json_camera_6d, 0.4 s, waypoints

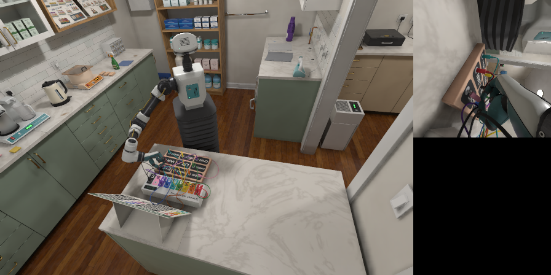R -273 180 1256, 73 68 8, 52 -62 59, 0, tips 16 38 107, 19 53 109, 7 45 63, -11 43 56, -22 42 51. Base. Camera 1898, -9 -73 -68
{"arm": {"position": [-0.273, 0.180, 1.256], "rotation": [-0.452, 0.392, 0.801, 0.517, -0.616, 0.594], "gripper": 0.000, "thumb": [0.016, 0.038, 0.107], "index": [0.019, 0.053, 0.109], "middle": [0.007, 0.045, 0.063], "ring": [-0.011, 0.043, 0.056], "little": [-0.022, 0.042, 0.051]}, "base": [0.000, 0.000, 0.000]}

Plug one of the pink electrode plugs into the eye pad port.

{"arm": {"position": [-0.275, 0.180, 1.258], "rotation": [-0.431, 0.410, 0.804, 0.517, -0.618, 0.593], "gripper": 0.000, "thumb": [0.019, 0.053, 0.098], "index": [0.022, 0.040, 0.100], "middle": [0.007, 0.045, 0.063], "ring": [-0.010, 0.043, 0.056], "little": [-0.021, 0.042, 0.051]}, "base": [0.000, 0.000, 0.000]}
